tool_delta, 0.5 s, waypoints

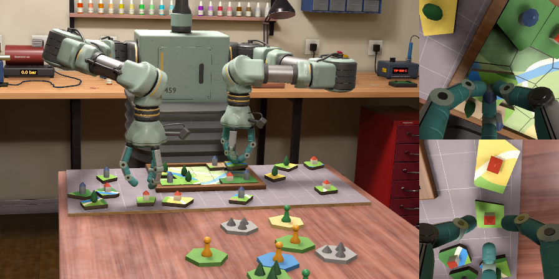R -136 483 1592, 0 100 1, -38 1 -93, 35, tips 0 -26 146, 22 13 146, -22 13 146. L 89 490 1857, 0 100 0, -30 0 -95, 10, tips 0 13 146, 10 -6 146, -12 -7 146. Base. Camera 1299, 1 23 97, 100 -3 0

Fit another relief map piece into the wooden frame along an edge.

R501500501500500500501t500500500i499500500m500500500 L501499503500500500490t500492496i489507493m511506494 B500500500
